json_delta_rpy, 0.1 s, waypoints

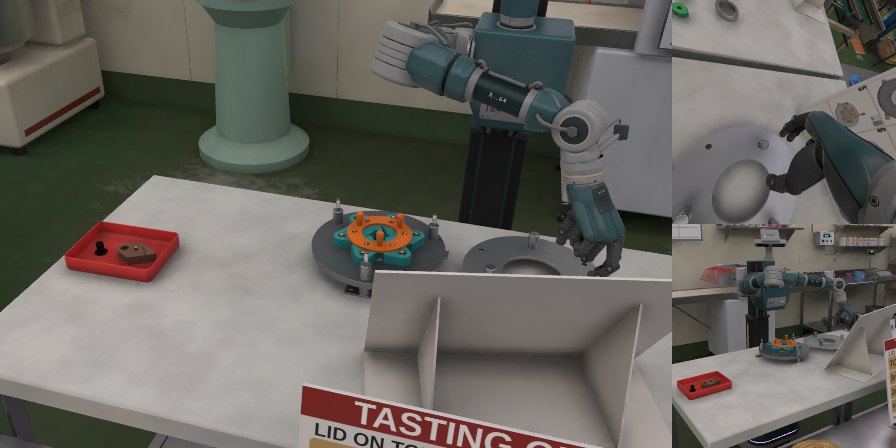R 524 163 109, -19 -22 -96, 60 74 -29, 61, tips 15 9 124, 24 84 125, 7 85 125, -10 40 65, -21 39 60. Base. Camera 1509 13 718, -82 -22 -52, -27 96 2

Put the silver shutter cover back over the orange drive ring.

{"arm": {"position": {"x": -0.3, "y": 21.6, "z": -22.0}, "rotation": {"roll": -1.0, "pitch": 0.5, "yaw": 7.0}, "thumb": {"thumb_x": 0.2, "thumb_y": -0.2, "thumb_z": 0.0}, "index": {"index_x": -0.1, "index_y": 0.0, "index_z": -0.1}, "middle": {"middle_x": 0.0, "middle_y": 0.4, "middle_z": 0.0}, "ring": {"ring_x": 0.0, "ring_y": 0.0, "ring_z": -0.3}, "little": {"little_x": 0.2, "little_y": -0.1, "little_z": 0.0}}, "base": {"forward": 0.0, "left": -0.7, "turn_left": 0.0}}
